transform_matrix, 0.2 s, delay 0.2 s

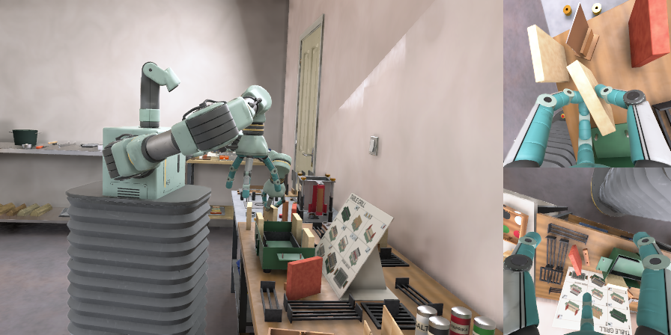R 384 -139 311, 0 0 -100, 0 100 0, 142, tips 0 -82 147, 71 41 147, -71 41 147. L 367 513 118, -20 45 -87, 91 41 0, 13, tips 0 21 146, 6 -10 141, -6 -9 142. Base. Camera 570 -1323 517, -15 98 -12, 99 16 4
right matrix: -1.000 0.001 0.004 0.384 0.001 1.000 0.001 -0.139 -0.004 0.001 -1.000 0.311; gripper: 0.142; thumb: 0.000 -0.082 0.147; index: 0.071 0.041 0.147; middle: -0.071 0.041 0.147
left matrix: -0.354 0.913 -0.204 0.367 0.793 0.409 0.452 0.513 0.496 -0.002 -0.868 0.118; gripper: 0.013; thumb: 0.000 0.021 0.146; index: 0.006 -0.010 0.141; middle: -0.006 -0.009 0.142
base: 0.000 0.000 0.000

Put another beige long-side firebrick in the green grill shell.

left matrix: -0.354 0.912 -0.205 0.367 0.792 0.409 0.453 0.513 0.497 -0.002 -0.868 0.125; gripper: 0.000; thumb: 0.000 -0.006 0.131; index: 0.000 0.011 0.133; middle: 0.002 0.011 0.132
